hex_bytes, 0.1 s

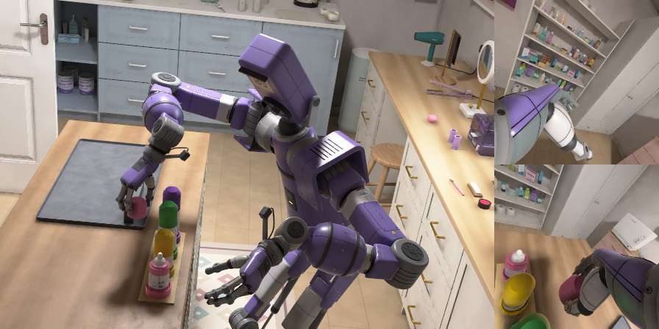R -207 962 1560, 0 100 0, -73 0 -68, 47, tips 15 15 124, 24 76 125, 6 77 125, -10 43 55. L 11 899 1160, -90 42 -6, -7 -1 100, 80, tips 15 0 125, 23 -94 126, 7 -94 125, -10 -40 66. Base. Camera 1155, 5 46 89, 99 -10 0

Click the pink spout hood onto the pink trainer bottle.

9248477F27FA7F3784AA78008008008008008008008008008008008008008008008008008002B0800800800800800800800800800800800800800800800
